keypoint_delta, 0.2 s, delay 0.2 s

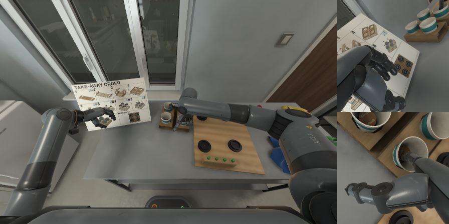R 106 568 357, 6 75 -66, 13 65 75, 61, tips 83 15 105, 33 143 95, 6 40 64, -13 38 59. L -341 519 380, 21 97 13, -60 23 -77, 44, tips 17 -17 124, 26 -77 124, 6 -77 124, -15 -77 121. Base. Head 0 49. Camera 653, 0 75 66, 100 0 0

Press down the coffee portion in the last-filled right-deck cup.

R500497506500504504499498497t500500500i500500501m500499500r500500500 L500500500497501497503499503t500500500i500501500m500501500r500500500 B500500500 E500500
